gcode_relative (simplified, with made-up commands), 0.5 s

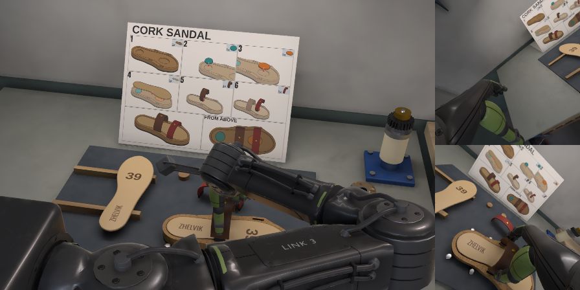R 469 -256 81, 0 1 -100, 100 -1 0, 71, tips 15 5 125, 23 91 126, 6 91 125, -10 42 56, -22 41 51. L 409 341 268, 0 0 -100, -100 0 0, 96, tips 15 12 123, 21 -106 124, 4 -106 125, -13 -107 122, -28 -104 102. Base. Camera -274 -358 790, 80 12 -59, 16 -99 1

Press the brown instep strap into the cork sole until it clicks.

T1 G91 G1 X-0.6 Y0.4 Z-11.8 A-0.3 B-0.1 C0.0 S56.9
